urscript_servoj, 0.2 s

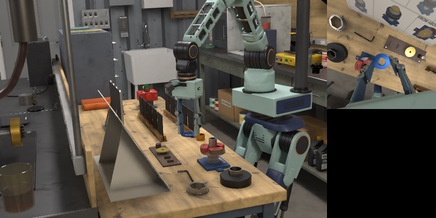R joints -24 31 -6 101 4 48 -9, 504 158 971, 0 0 -100, 41 -91 0, 54. Torso joints 392. Base. Camera 1286 1398 1419, -47 -85 -24, -87 49 -5
servoj([-0.4102, 0.5429, -0.1133, 1.7574, 0.0750, 0.8442, -0.1610])
rq_move(155)
set_torso([0.392])
set_base([0.000, 0.000, 0.0000])

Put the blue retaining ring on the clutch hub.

servoj([-0.4936, 0.4894, -0.0966, 1.8246, 0.0582, 0.8295, -0.0902])
rq_move(172)
set_base([0.000, 0.000, -0.0001])
